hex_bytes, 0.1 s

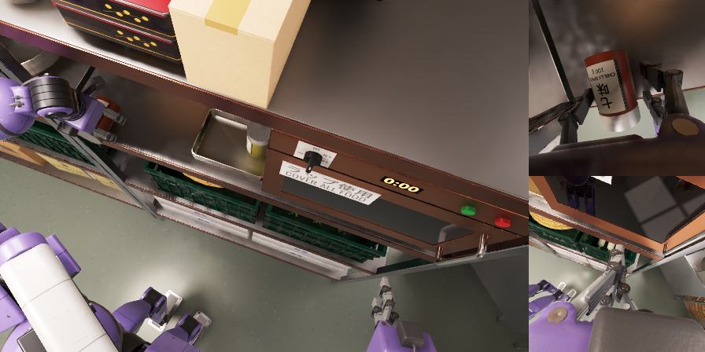R 273 721 8, 12 69 71, 99 0 -17, 0. L -397 874 456, -3 96 29, 91 15 -38, 89. Camera 912, 5 94 33, 100 -6 0

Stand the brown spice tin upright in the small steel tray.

800801800800800800FFB7B87E981478C7C07E59F2
